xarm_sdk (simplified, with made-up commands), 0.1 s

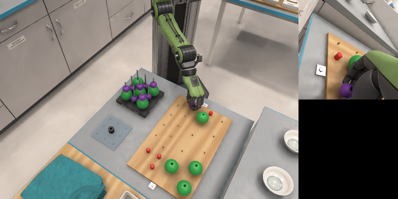R 526 -192 20, 9 -16 -98, 99 15 7, 24, tips 15 29 123, 24 67 125, 6 67 125, -10 40 63. Base. Camera 1054 -571 843, -59 20 -79, 33 94 0
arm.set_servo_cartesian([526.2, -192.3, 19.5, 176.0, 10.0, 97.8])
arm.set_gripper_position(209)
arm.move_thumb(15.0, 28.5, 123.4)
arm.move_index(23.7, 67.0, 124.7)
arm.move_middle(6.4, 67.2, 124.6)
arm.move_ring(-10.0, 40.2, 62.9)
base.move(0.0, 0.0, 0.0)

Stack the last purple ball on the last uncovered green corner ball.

arm.set_servo_cartesian([524.9, -193.0, 40.4, 176.0, 10.0, 97.3])
arm.set_gripper_position(80)
arm.move_thumb(16.7, 43.0, 119.2)
arm.move_index(22.6, 58.2, 122.9)
arm.move_middle(6.3, 61.2, 122.4)
arm.move_ring(-10.0, 40.2, 59.9)
